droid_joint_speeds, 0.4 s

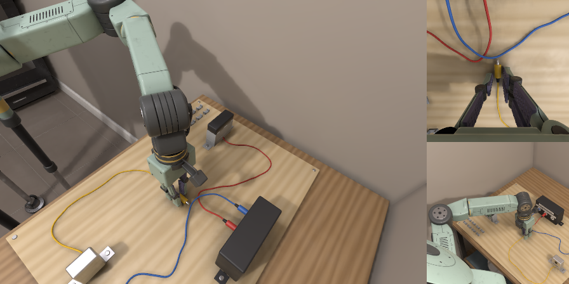R joints -26 104 93 100 79 80 -29, 710 -225 20, 6 -6 -100, -70 -71 0, 20. Torso joints 594. Base. Camera 733 -494 530, 11 64 -76, 99 -6 9

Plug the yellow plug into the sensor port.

[0.00, 0.00, 0.00, 0.00, 0.00, 0.00, 0.00, 1.00, 0.000, 0.000, 0.000, 0.000]
